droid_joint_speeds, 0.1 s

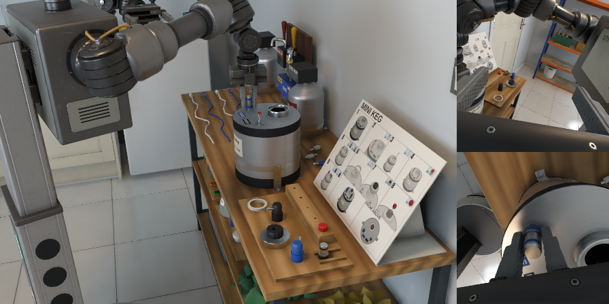R joints 101 -12 -120 58 -67 26 -83, 588 24 228, 0 1 -100, 91 -41 -1, 24. L joints 30 53 10 128 -65 45 -96, 376 230 487, -4 -99 -11, -100 3 7, 110. Torso joints 795. Camera -233 -1286 833, 44 78 -45, 86 -51 -5

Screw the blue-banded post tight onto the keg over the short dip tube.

[-0.14, 0.04, 0.35, -0.13, -0.32, -0.29, 2.00, 1.00, 0.00, 0.00, 0.00, 0.00, 0.00, 0.00, 0.01, 0.00, -0.002]
